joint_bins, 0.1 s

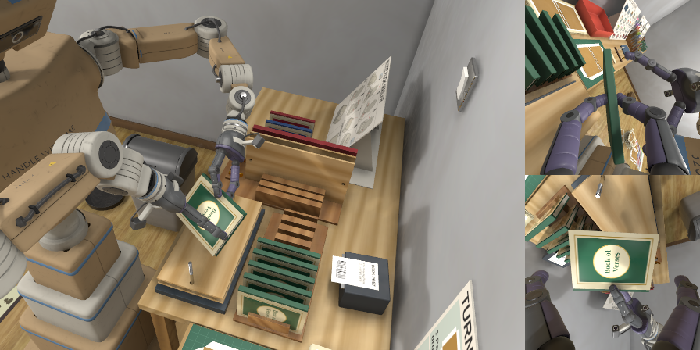R joints 110 16 -91 109 -59 -4 37, 406 24 265, 31 51 -80, -87 50 -1, 126, tips 0 -96 132, 0 96 133. L joints 90 52 -94 108 -23 20 -131, 435 84 262, 16 -89 -42, -40 -45 80, 6, tips 0 11 145, 0 -12 146. Torso joints 507. Base. Camera 680 -473 914, -19 69 -69, 94 32 6

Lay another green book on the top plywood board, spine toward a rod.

125 121 125 120 129 126 126 255 128 132 131 128 126 130 128 128 128 128 128 128 128 0 128 128 128 128 128 128 128 128 128 128
